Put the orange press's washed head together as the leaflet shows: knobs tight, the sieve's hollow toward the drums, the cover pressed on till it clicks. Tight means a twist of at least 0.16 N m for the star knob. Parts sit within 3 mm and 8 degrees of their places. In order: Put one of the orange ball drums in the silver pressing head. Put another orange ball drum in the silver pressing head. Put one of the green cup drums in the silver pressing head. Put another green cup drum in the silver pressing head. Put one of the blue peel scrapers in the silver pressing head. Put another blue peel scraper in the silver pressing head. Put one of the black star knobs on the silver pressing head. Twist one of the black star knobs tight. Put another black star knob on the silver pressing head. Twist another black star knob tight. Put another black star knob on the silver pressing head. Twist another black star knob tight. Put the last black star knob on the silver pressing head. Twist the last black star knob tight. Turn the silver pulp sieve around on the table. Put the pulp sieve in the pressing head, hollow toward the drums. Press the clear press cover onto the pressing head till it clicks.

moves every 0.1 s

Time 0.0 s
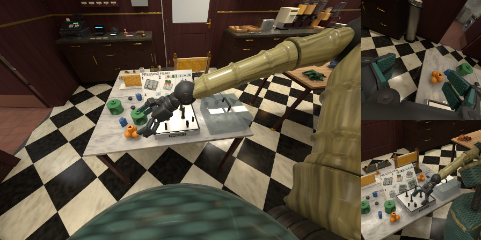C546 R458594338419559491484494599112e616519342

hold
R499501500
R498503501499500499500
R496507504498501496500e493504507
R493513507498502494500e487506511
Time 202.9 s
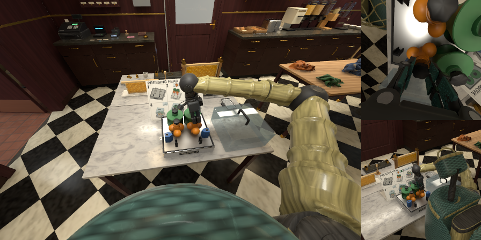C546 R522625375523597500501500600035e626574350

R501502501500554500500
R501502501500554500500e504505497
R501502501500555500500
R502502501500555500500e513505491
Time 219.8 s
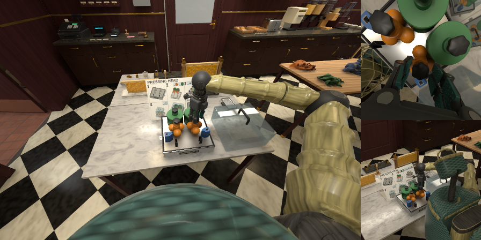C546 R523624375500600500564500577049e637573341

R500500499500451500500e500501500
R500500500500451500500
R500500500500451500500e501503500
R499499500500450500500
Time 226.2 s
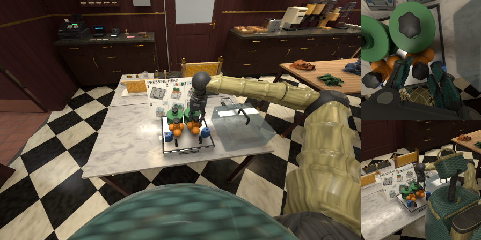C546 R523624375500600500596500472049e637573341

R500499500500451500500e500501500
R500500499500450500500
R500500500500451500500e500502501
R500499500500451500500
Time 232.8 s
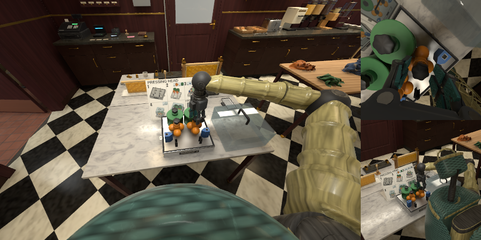C546 R523624375500600500551500414055e637572341

hold
R498495500
R498481500e499493501
R505472505501501500534e501489498
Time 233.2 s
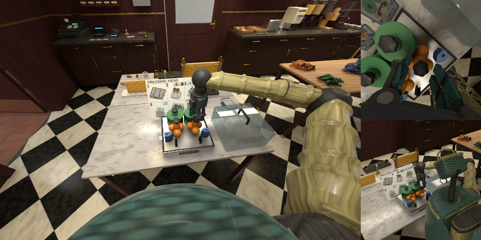C546 R523619375500600500550500414055e637570341

R518476520502503500500e508491492
R530487533503504500500e514495487
R537498540504505499500e517501485
R538506542504505499500e514505487
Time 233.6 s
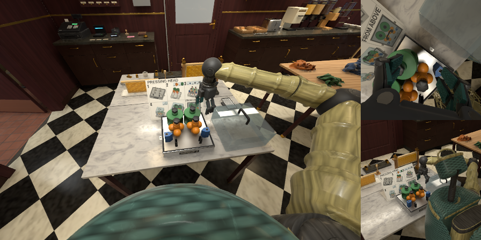C546 R537615390501600505545504411089e642568336

R537509542504505499500
R537509543504505499500
R538510542505505499500
R539510541505505499500e510506490
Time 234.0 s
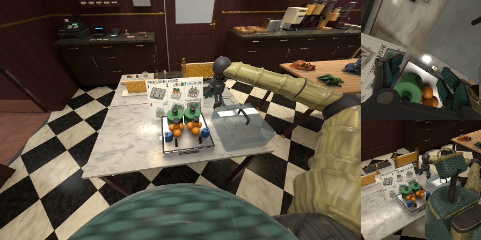C546 R554619408502599510538508408089e647570331

R538511541505505500500e507508493
R538511542505505500500e504507496
R538510542505505499500
R537510542505505499500
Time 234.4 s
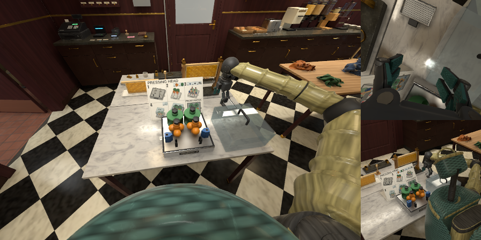C546 R571624427503599515531514406089e649573329

R536509542505505500500
R537512541505505500500
R535514540505504500500
R532518538504504500500e494511506
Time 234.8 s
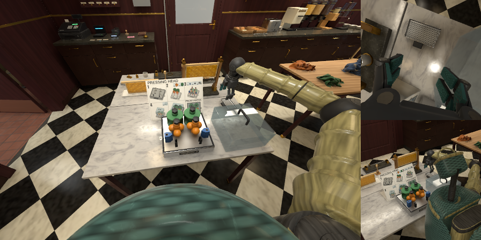C546 R587630445504598521524519405089e648574331

R530524535504504500500
R525531530504504499500
R519535522504503499500
R512537515
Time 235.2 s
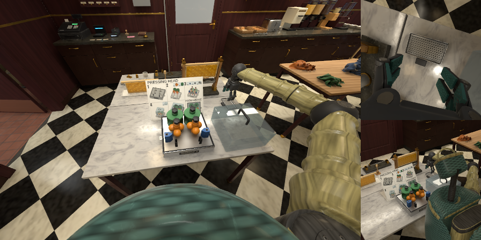C546 R598643456505597524519523404089e645580333

R506531508
R501523502
R499510500
hold
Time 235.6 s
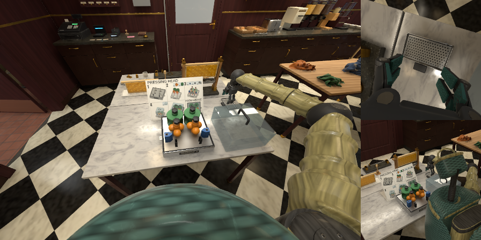C546 R599651458505597525519523405089e644583334

hold
hold
R493505502494501501477
R486510504488501503500
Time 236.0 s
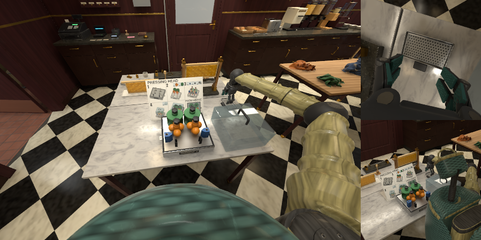C546 R597652458504598519518518403084e641583336

R481516505485500503500
R484520504485500503500
R490523502489500502500e474515518
R496524501
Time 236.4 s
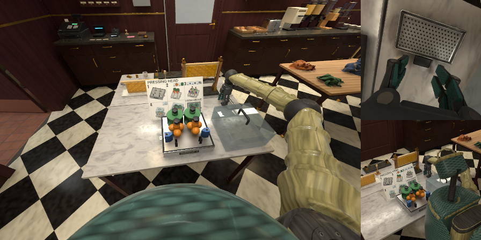C546 R592662460500600500518500402066e629587346

R497520501499500500500
R498513500
R498506499
hold
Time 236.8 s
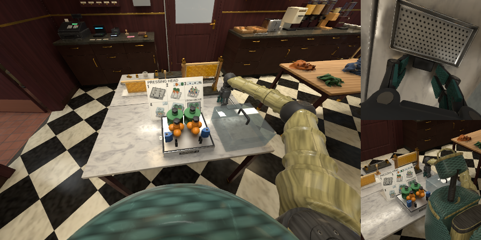C546 R591667460500600500518500402066e627590347

hold
R500499500
R500499500500500500460
R501499500500500500460
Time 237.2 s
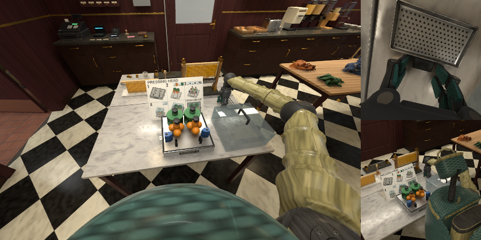C546 R592667460500600500518500402060e627590347

R500499500500500500460
R500499499500500500460
R499499499500500500490
R500499500500500500490
R499498500500498500490
